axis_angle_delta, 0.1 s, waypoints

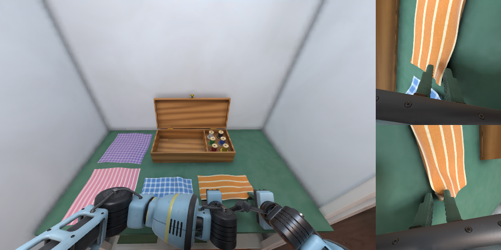R 382 -274 29, 64 0 -77, 77 1 64, 20. L 381 -93 34, 64 0 -77, -77 0 -64, 20. Base. Head 0 38. Camera 152 0 609, 79 0 -62, 0 -100 0

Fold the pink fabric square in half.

right position: -1.0 0.0 1.5; rotation: -0.03 1.00 -0.08 0.4
left position: -1.0 0.0 2.0; rotation: 0.00 1.00 -0.07 0.1
base: 0.0 0.0 0.0
head: -0.1 0.0
